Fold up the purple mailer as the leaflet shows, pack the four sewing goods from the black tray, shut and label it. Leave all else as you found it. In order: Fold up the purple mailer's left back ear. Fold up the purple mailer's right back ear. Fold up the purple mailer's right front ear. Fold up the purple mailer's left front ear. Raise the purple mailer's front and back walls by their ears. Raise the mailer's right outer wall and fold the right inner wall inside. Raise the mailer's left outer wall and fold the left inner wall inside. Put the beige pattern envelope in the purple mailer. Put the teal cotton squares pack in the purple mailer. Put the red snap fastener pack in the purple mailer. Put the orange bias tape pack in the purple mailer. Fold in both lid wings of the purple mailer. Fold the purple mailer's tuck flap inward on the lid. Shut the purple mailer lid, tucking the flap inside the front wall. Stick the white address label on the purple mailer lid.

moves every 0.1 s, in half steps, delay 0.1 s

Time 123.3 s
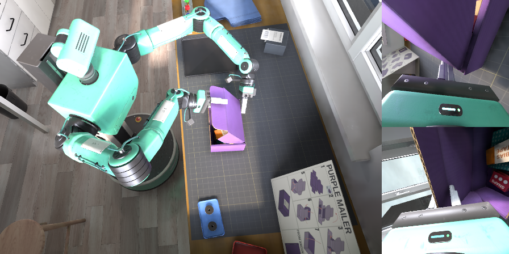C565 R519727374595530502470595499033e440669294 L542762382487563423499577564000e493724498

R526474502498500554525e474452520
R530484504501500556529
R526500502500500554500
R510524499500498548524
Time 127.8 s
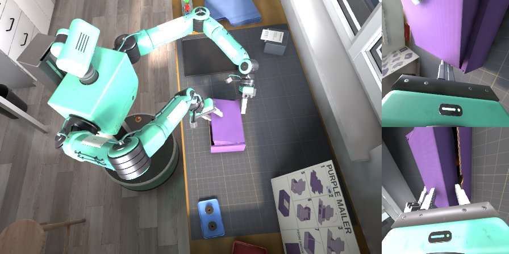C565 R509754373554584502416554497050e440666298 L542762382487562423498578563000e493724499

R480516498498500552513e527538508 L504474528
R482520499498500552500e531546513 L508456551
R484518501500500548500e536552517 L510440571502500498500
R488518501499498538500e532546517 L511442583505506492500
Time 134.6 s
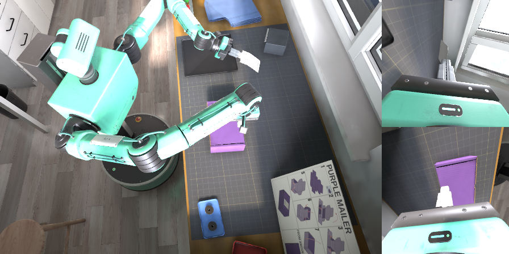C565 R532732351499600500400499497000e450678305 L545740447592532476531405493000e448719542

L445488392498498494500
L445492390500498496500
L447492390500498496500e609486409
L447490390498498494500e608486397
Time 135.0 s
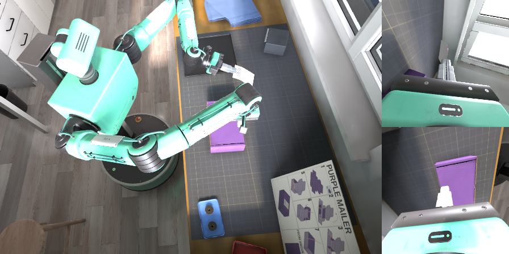C565 R532732351499600500400499497000e450678305 L535738426593529477528404494000e467717530

L447490392500496494500e606490379
L449492392500496496500e599494365
L455500389500492498500e594498346
L463504389500486498500e582504327
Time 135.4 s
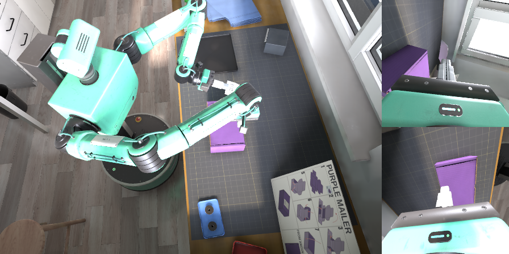C565 R532732351499600500400499497000e450679306 L523737400595525480525403496000e490714505

Re500500504 L467508386500482498500e567510318
L469510388500480498500e547516321
L469508396500482500500e524474329
L472512406500484500500e501404341
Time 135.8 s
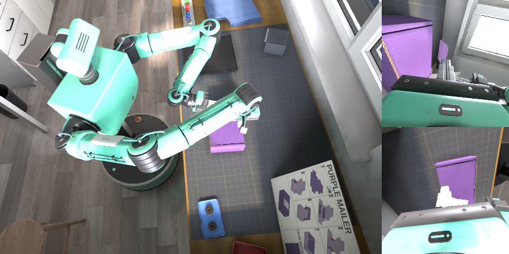C565 R532732351499600500400499497000e450677306 L517739377597525493525403500000e504716467

L480506427500486500500e483390367
L484500449500488500500e480426407
L490502473e486468447
L497500490500498500500
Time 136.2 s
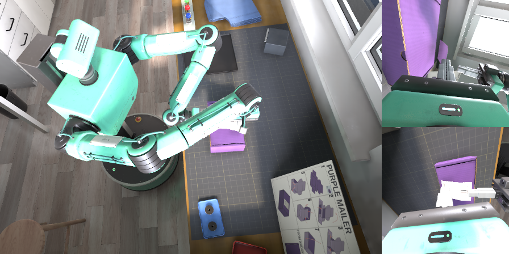C565 R532732350499600500400499497000e450678306 L513741363597524502524403502000e503698438

hold
hold
hold
hold
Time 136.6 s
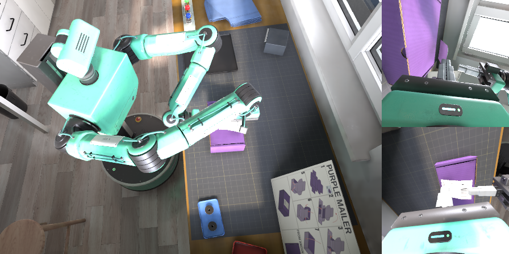C565 R532732351499600500400499497000e450678306 L513741362597524503524403502000e502696436

R493512509 L494504504500498500500e495488492
R486528521500500498500 L491510509500496500500e493476489
R475552538 L491516507500496500500e493482485
R468570549 L492522503e495492482
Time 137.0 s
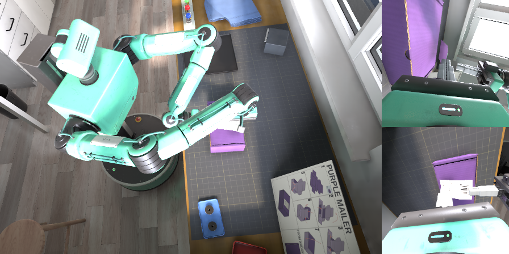C565 R530737354500600500400500497000e450678305 L512742363597524504524403503000e501694435

R470580547 L490530501e494492478
R477576536 L486534501e492490473
R486560521 L486530499e492492473
R495540508 L490524499e494496478
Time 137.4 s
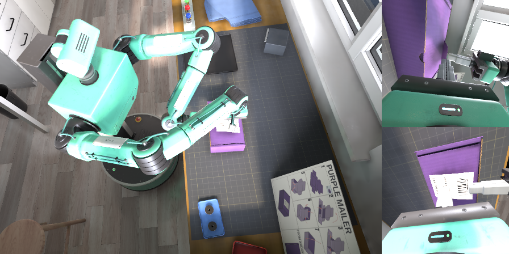C565 R525753363500600500400500496000e452683305 L510749363597524505524403503000e499691430

R496532502 L492512501e497498488
R498530500 L496504502
R504518500
R514514501
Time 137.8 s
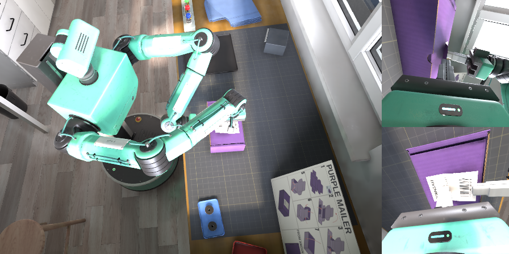C565 R524759363500600500400500496000e453686305 L509752363597524504524403503000e498690427

R530512502
R540510503500500498500 L498496500500500500516
R530504502
hold
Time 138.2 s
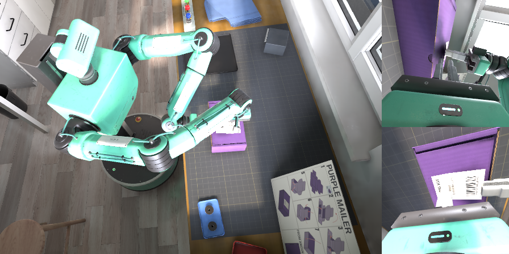C565 R530759364499600500400499497000e455689309 L510752363597525505525403502016e498690427

hold
L496498498
L472496498e486480475
L448496498500502502500e470456454
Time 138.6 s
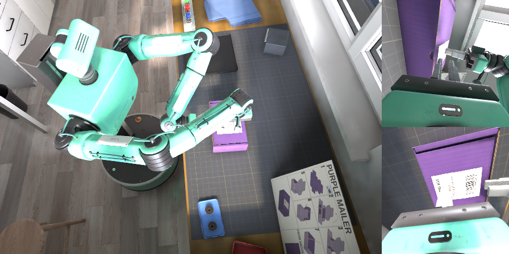C565 R531759364500600500400500497000e456690310 L508752363597525505525403503016e498690427

L436504497501514510500e467442467
L442512497500522520500e473442492
L464512501499516516500e486460505
L488504501501506508500
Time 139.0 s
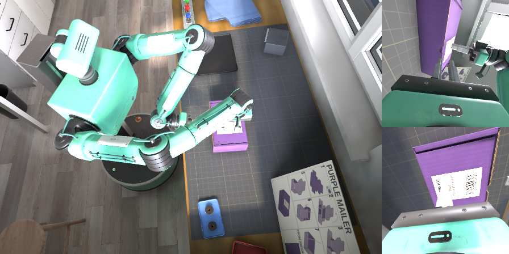C565 R531759364500600500400500497000e456690310 L496753362594533494533406500016e492679420

hold
L500498500500500500500
L500502500500502500491
R502498500 L506516501500506504500
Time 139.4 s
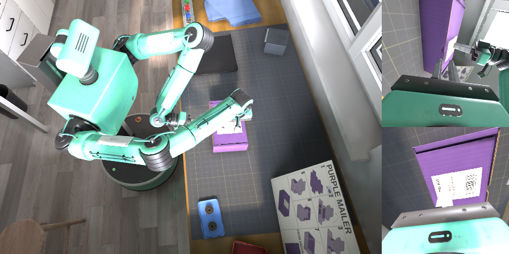C565 R531759364500600500400500497000e456690310 L496754362594535493535406499016e491677421

R506494500 L512532501501510508484
R514494501 L514538501501512508500
R518496502 L512532501501510508500
R512502501 L510520501500506506500
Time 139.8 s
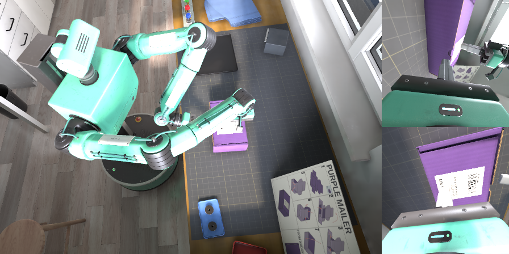C565 R533759364500600500400500497000e456690311 L499760362591539487539408496000e494680424

R500508500 L510510501
R476508496e495492486 L506504501
R452508496
R435508495
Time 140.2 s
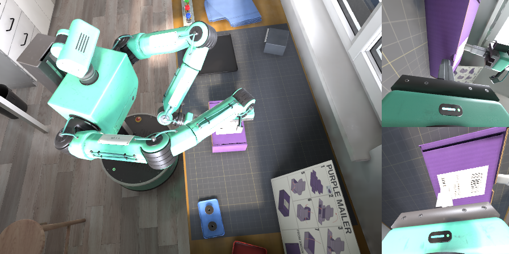C565 R532759364501600500400501497000e456690311 L501762363590541485541409495000e495681427

R431510496
R431510496e483482463
R432508498
R432508498
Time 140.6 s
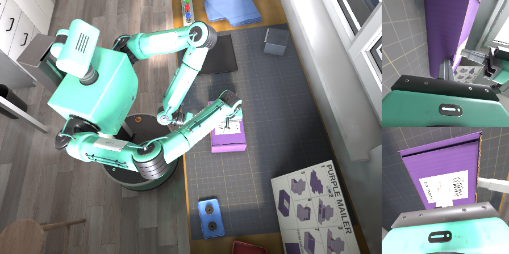C565 R520760363502600500400502497000e452685302 L500762363590541485541409495000e495681427

R438506497 L500496500500500500510
R460492497 L494486502500498506507
R482476496499500506510e494486499 L491468507501498512508e495472531
R504454480498504504500e492482499 L482452530502494524500
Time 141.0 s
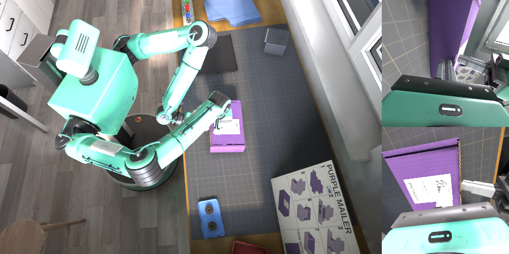C565 R510759362501600500400501497000e448681296 L499761363589544486544410495004e495681427

R519436460500508500527e487482489 L474444554501488534526
R531438435500512500500e484490477 L476442578497482540500
R539450414500514500516e486498473 L480442592497478542513
R540458406500516500500e488502475 L484444596497478540500
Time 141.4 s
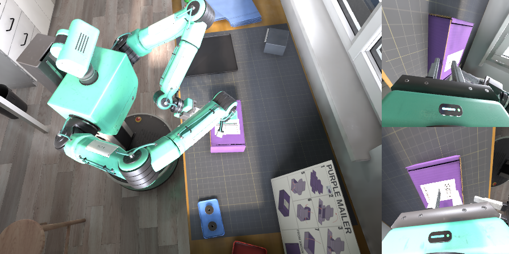C565 R516747352500600500400500503037e445677294 L495750376575565493566424501041e494672447

R537464413500514500507e490504481 L483450590497480536506
R529472433500512500500 L486462571498484528500
R518480454500508500500 L490474547500488520500
R508490475 L496486522
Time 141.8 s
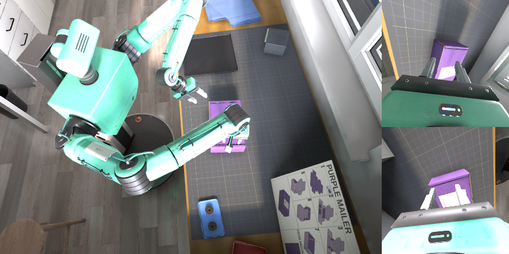C565 R523740335500600500401500513050e442677289 L492741393558581500581442511050e489670474

L499494506500498504500
hold
hold
hold
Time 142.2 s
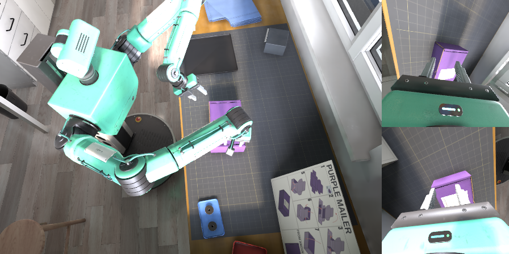C565 R524740333500600500401500514050e442677288 L492740395555583501583445513050e488670479

hold
L498500500
R496498502
hold
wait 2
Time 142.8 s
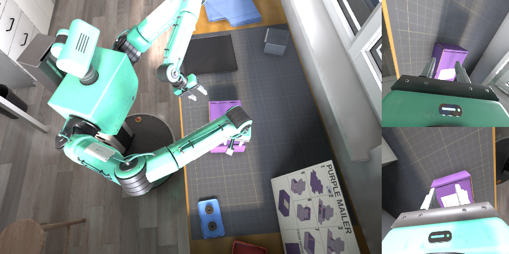C565 R524740334500600500401500514050e442677288 L492740395555583501583445513050e488670479

hold
hold
hold
hold
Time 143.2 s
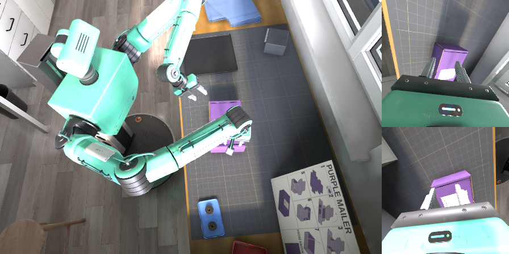C565 R524740334500600500401500514050e442677288 L492740395555583501583445513050e488670479

hold
hold
hold
hold
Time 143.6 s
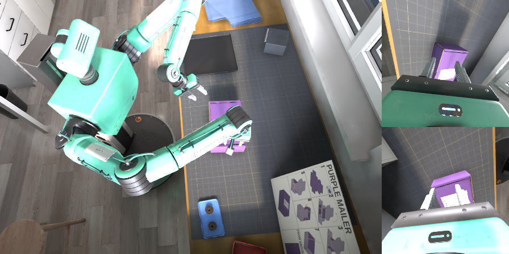C565 R524740334500600500401500514050e442677288 L492740395555583501583445513050e488670479

done
